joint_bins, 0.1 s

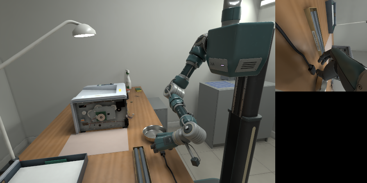R joints 38 -4 -94 76 -4 -113 66, 403 70 44, -1 -68 -74, 100 0 -1, 23, tips 15 28 124, 24 66 126, 6 65 125, -10 40 66, -21 39 59. Torso joints 797. Camera 562 660 530, -9 -95 -28, -99 11 -5

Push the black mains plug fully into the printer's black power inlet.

127 129 128 128 128 128 128 62 128 128 128 128 128 128 128 128 128 128 128 128 128 128 128 128
